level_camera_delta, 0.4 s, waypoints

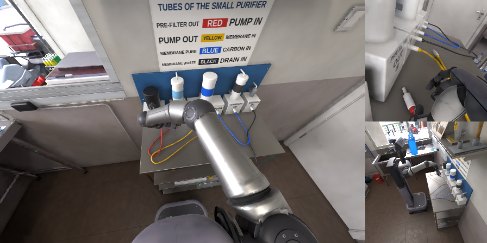R -56 571 424, 7 87 48, 99 0 -15, 19, tips 14 17 91, 14 61 91, 5 37 63, -8 34 55. Base. Head -8 52. Camera 608, 0 79 61, 100 0 0

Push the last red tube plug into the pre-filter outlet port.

R504540520500500500501t501500500m500500500r500500500 B500500500 E500500
